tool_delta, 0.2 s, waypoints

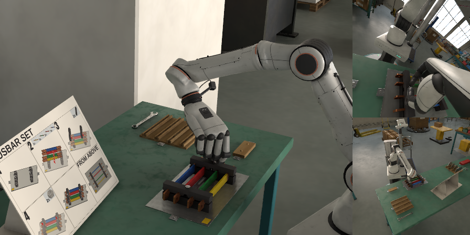R 148 853 1568, 4 100 -5, 58 -7 -81, 0, tips 24 52 154, 26 79 157, 9 64 89, -14 61 79, -32 59 72. Base. Camera 1772, 2 41 91, 100 -4 0

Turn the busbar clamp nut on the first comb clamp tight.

R501500502500500495500t500499500i500501500m500500501r500500501l501500500 B500501500
